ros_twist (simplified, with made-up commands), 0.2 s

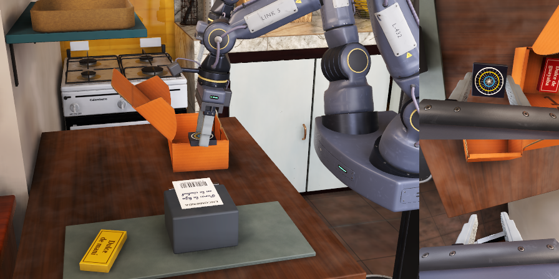R 454 -293 180, 28 -3 -96, 96 -6 28, 41. L 547 96 120, 18 -1 -98, -9 -100 0, 56. Base. Camera 763 1157 540, -20 -91 -37, -98 22 -1

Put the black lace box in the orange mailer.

right_twist: {linear: {x: 0.000, y: 0.000, z: 0.000}, angular: {x: 0.00, y: 0.00, z: 0.00}}
right_gripper: {position: 0.041}
left_twist: {linear: {x: -0.092, y: -0.259, z: -0.003}, angular: {x: -0.05, y: -0.01, z: -0.02}}
left_gripper: {position: 0.054}
cmd_vel: {linear: {x: 0.000, y: 0.000}, angular: {z: 0.00}}
